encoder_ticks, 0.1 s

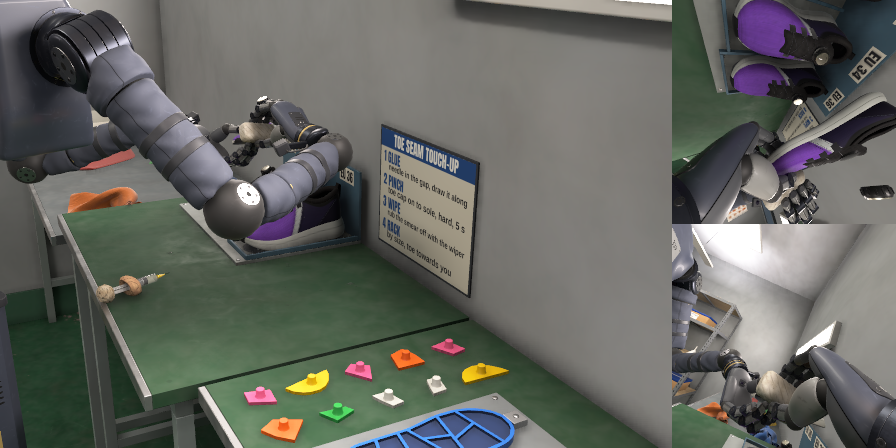R joints 18 42 -20 93 143 -67 -78, 469 -142 1141, -1 89 -45, 17 45 88, 32, tips 16 22 125, 21 69 126, 4 69 125, -12 68 121, -28 64 110. L joints 16 17 -40 112 -128 42 -22, 489 -94 1113, 43 -83 36, -9 36 93, 17, tips 16 -31 123, 21 -64 125, 5 -62 124, -13 -58 121, -28 -62 109. Torso joints 845. Base. Camera -531 -1351 1504, 67 66 -34, 70 -71 0
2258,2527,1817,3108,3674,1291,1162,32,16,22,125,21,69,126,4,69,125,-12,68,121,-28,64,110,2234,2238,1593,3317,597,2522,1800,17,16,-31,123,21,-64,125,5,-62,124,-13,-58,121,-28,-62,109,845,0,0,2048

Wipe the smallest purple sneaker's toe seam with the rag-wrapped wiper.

2284,2585,1818,3170,3638,1349,1236,17,18,51,115,20,51,120,5,59,122,-12,64,120,-28,63,110,2232,2239,1593,3318,595,2520,1800,2,14,-57,113,20,-47,119,5,-51,119,-13,-56,120,-28,-63,109,845,0,0,2048
